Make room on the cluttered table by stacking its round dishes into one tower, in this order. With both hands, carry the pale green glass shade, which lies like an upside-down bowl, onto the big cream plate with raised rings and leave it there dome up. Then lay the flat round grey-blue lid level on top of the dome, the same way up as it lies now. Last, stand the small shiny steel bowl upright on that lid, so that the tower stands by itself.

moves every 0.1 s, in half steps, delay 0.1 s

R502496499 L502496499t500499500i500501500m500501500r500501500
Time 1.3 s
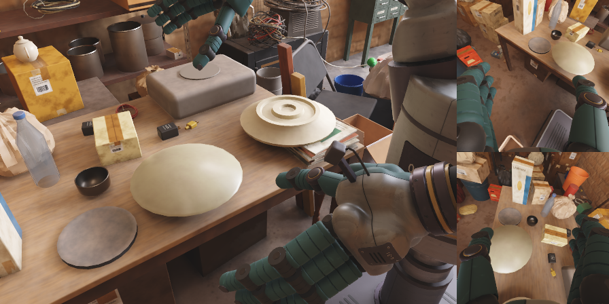C536 R463576487423555468450479584202t500381732i537616735m500616735r463616735e578428500 L510613350425557534535489593202t500620732i537383734m500383734r463383734e617462296

R504500501499500498500t500506500i500494500m500494500r500494500 L499500504501500498500t500494500i500506500m500506500r500506500
R503508503497500495500t500511500i500489500m500489500r500489500 L493504510499498496500t500488500i500512500m500512500r500512500
R502518507494502492500t500511500i500489500m500489500r500489500 L484508520498496491500t500489500i500512500m500512500r500512500
R501528511491504487500t500509499i500489499m500489499r500489499 L477514529500496487500t500490500i500511500m500511500r500511500
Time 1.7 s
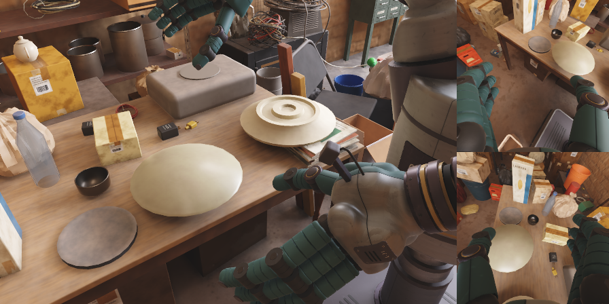C536 R463577487424557468450481584191t500389733i537608735m500608735r463608735e578428500 L509614352426558534534489593190t500611732i537393735m500393735r463393735e615462297

R502538513488504484500t500507499i500489499m500489499r500489499 L468518539499494481500t500493500i500511500m500511500r500511500
R502546515485504479500t500506500i500489500m500489500r500489500 L462524545498492477500t500494500i500511500m500511500r500511500
R503554520484504477500t500506500i500488500m500488500r500488500 L455526554499492475500t500494500i500511500m500511500r500511500
R502558521483506474500t500508500i500487500m500487500r500487500 L451532561500492473500t500493500i500511500m500511500r500511500
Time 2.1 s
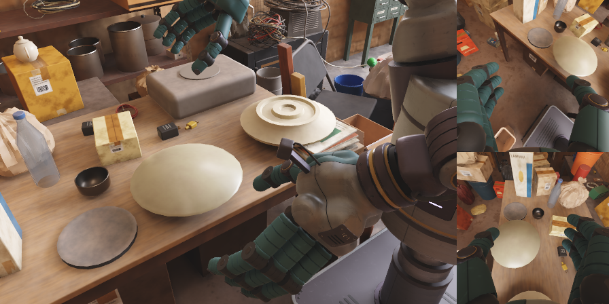C536 R463587490431563464451496587169t500397732i537594734m500594734r463594734e571431504 L502619360434568531528484595168t500602733i537406735m500406735r463406735e605461305

R503560520483506472500t500508500i500488500m500488500r500488500 L447532560500492471500t500492500i500511500m500511500r500511500
R501560519483506472500t500509500i500488500m500488500r500488500 L447534560501492469500t500491499i500511500m500511500r500511500
R501560519483506474500t500509499i500489500m500489500r500489500 L448534558503494470500t500491499i500511500m500511500r500512500
R503560520483506474500t500510499i500495500m500495500r500495500 L446534557506496473500t500491499i500505500m500505500r500505500
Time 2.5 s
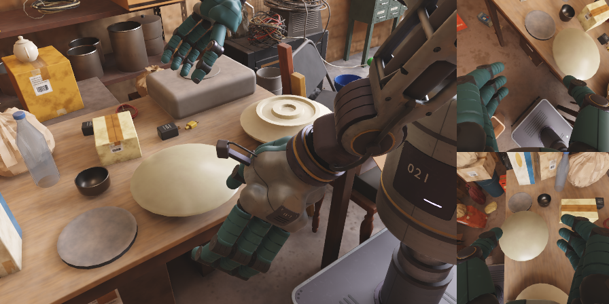C536 R463601494443570457456518588144t500407732i537579734m500579734r463579734e560438511 L490628372449581529518477596145t500593732i537419735m500419735r463420735e589462317

R503560518483506472500t500511500i500496500m500496500r500496500 L446534555510500474500t500490500i500505500m500505500r500505500
R503560518485506473500t500511500 L446534555512502474500t500490500i500503500m500503500
R501560519484506475500t500500501 L448534551515502477500t500494500i500500499m500500499r500500499e442594477
R502562521484506475500t500504500i500496500m500496500r500496500 L448532549518502480500t500496500i500503500m500503500r500504500e450610465
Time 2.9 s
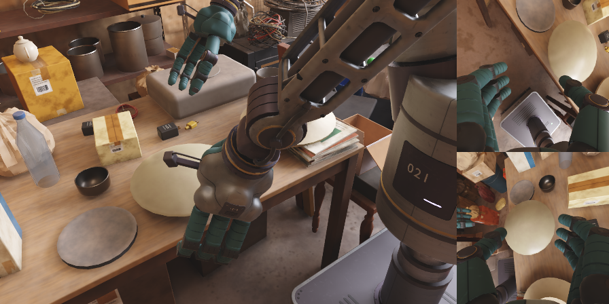C536 R464615498456574449465538585127t500418732i537574734m500574734r463574734e547449517 L479637385467588535512467594128t500582732i537425735m500425735r463425735e575474321

R503562520483506474500i500499500m500499500r500499500 L452532542522504483500t500499500i500501500m500501500r500501500e456622458
R503562520483506474500 L457530540525506484500t500495500e461626462
R501562519484506475500t500509500i500498500m500498500r500498500 L458528536527506487500t500493500i500503500m500503500r500503500e464634465
R503564520484506475500t500504500i500501500m500501500r500501500 L461528532527506487500t500497500i500500501m500501500r500499500
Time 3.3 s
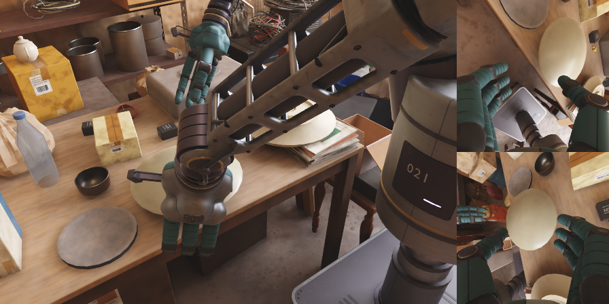C536 R464629502469574440478556580124t500420732i537572734m500572734r463572734e534463523 L469644395483585549508452587124t500579732i537426734m500426734r463427734e565496315

R501562517484506475500 L464528531529506488500t500497500i500502500m500502500r500501500
R503562520484506475500 L463526533528504489500t500501500i500499500m500499500r500499500
R501560519484506477500 L466526530526504491500t500499500r500499500
R501558519485506479500 L471524529524504490500t500501500
